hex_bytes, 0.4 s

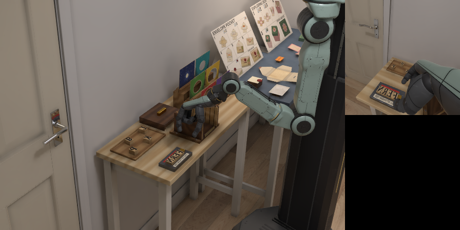R 71 1051 1687, -22 92 -33, -84 0 54, 31, tips 19 22 148, 20 91 150, 8 52 89, -13 48 79. Base. Camera 1181, 0 50 86, 100 -1 0

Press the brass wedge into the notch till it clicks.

9228075677F6A0D7E6AA78007EC80080380D80A800800800800800800800800800
